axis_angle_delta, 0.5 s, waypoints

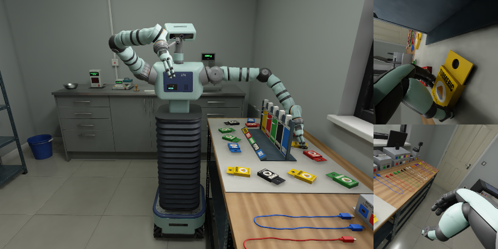R 566 12 431, 2 34 -94, 100 0 2, 34, tips 12 16 104, 18 63 105, 3 63 105. L 344 723 21, 18 42 -89, -93 36 -2, 51, tips 13 -5 105, 17 -69 106, 3 -69 105. Base. Camera 1501 96 538, -94 -3 -33, -3 100 0

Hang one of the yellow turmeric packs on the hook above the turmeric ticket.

right position: 0.0 0.0 0.0; rotation: 0.55 -0.81 -0.19 0.1; thumb: 0.0 0.0 0.0; index: 0.0 0.0 0.0; middle: 0.0 0.0 0.0
left position: 0.1 -0.7 4.1; rotation: -0.47 0.06 -0.88 4.3; gripper: 3.6; thumb: 0.1 -1.2 -0.1; index: 0.0 0.9 -0.1; middle: 0.0 0.4 -0.1
base: 0.0 0.0 0.0
